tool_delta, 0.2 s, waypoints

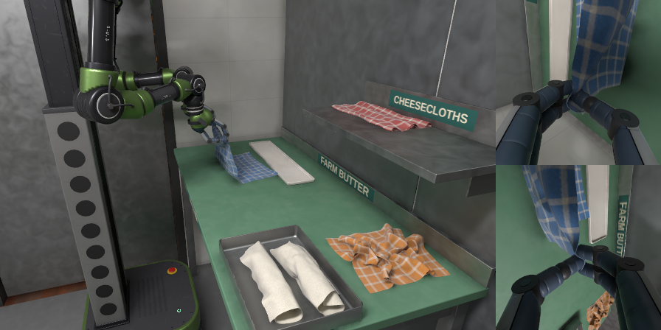R -97 403 1215, 66 72 21, 68 -70 22, 0, tips 0 -2 141, 12 6 145, -12 6 144. L -164 404 1446, 66 72 22, -68 70 -22, 0, tips 0 0 144, 12 -7 146, -12 -7 146. Base. Camera 1393, 0 39 92, 100 1 0

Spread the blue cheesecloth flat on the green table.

R500454504506500500500t500511494i500489495m500489495 L500545505494501499500t500483490i500515492m500515493 B500500500
